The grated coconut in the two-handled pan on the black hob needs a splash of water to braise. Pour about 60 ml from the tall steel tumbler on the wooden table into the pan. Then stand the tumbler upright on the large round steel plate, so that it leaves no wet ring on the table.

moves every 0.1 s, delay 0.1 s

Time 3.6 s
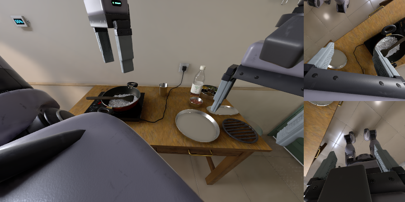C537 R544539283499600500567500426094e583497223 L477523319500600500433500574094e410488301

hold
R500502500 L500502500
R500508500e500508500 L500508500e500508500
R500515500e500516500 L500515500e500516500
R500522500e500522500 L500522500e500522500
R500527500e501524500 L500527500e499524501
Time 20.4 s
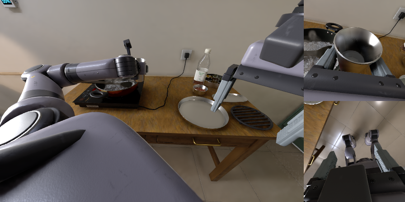C537 R544539283499600500567500426094e583497222 L486550382509538592600500491073e409539331

L554506487501516500500e526493517
L553510487500516500500e526491515
L552513488500516500500e527493514
L552516488500515500500
L551518487500515500500
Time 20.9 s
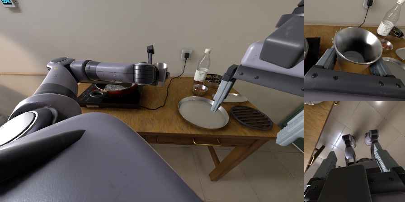C537 R544539283499600500567500426094e583497222 L517556375536537585592500461073e426535342

L551519486500515500500
L551519487500515500500
L551519487500515500500
L551518487500515500500
L550518486500515500500
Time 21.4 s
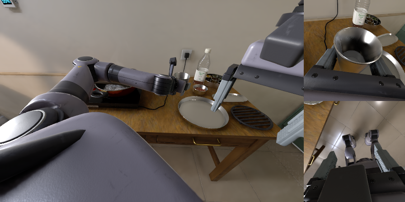C537 R544539283500600500567500426094e583497222 L541565368556538574580500440073e440536346

L550519487500515500500
L548520487500514500500
L544521488500512500500e531506502
L536522490500510500500e528507499
L528523493500507500500
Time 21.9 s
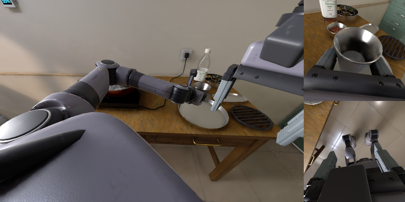C537 R544539283499600500567500426094e583497222 L568577361573538557562500421073e460541348

L518524496500504499500
L511522498
L506515499
L503509499
L501504500
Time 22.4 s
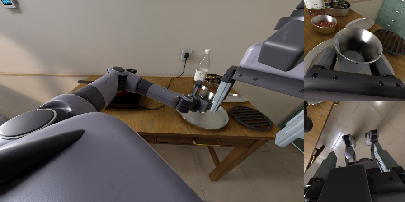C537 R544540283499600500567500426094e583497222 L574587360575537555559500419073e465546347

hold
hold
hold
hold
hold
